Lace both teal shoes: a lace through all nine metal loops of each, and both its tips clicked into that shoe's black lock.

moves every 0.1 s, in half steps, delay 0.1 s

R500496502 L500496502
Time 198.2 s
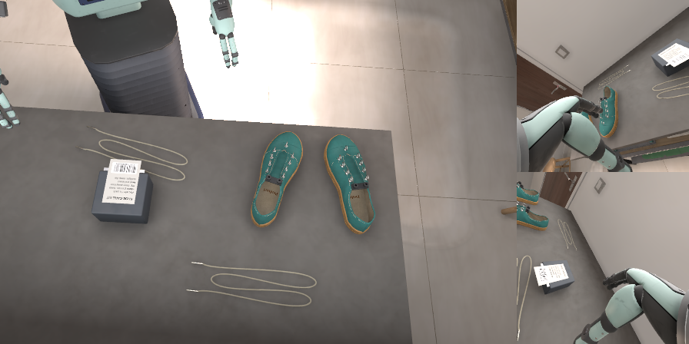C567 R391674360500600500536500407080t513490603i518589604m503590605e315642413 L493688409500600500464500593081t513510603i518411604m503410605e540665477

R499488504e501502492 L499488504e497486506
R499472508498500500500e498502486 L497472506498500500500e493458517
R497456508e499492484 L497456506e490440521
R497450506e503482484 L497450506e489436518
R498456502e505482485 L499456504e490444512
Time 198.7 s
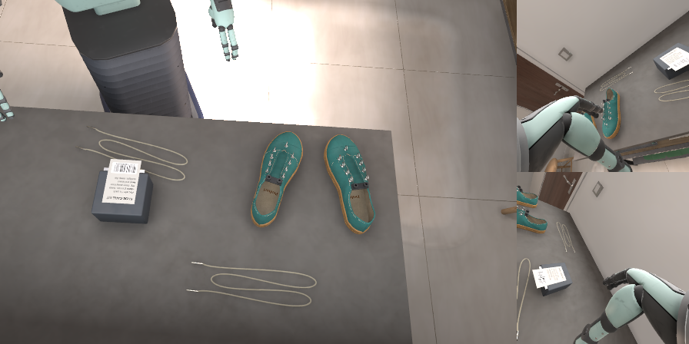C567 R391665361500600499536499407080t513490603i518589604m503590605e315640411 L492680410500600499464501593081t513510603i518411604m503410605e538653482

R500472498e505484485 L500470500e492454509
R503490494502500500500e505500485 L503488496502500500500e498474502
R503502496e504510487 L503500496e498494500
hold
hold
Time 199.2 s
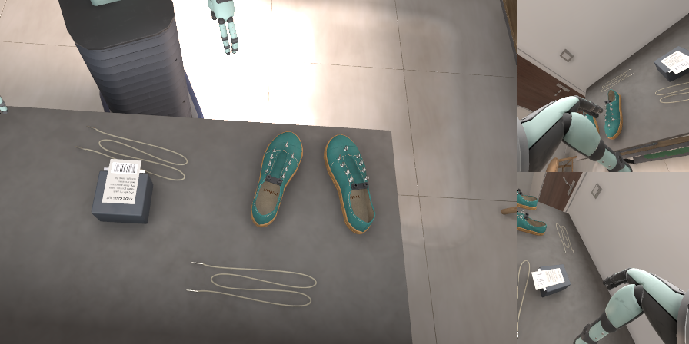C567 R391663360500600500536501407080t513490603i518589604m503590605e315639408 L493677409500600500464500593081t513510603i518411604m503410605e537646483

hold
hold
Lm500503500
Li498500500m500520498
Li496500500m500543484
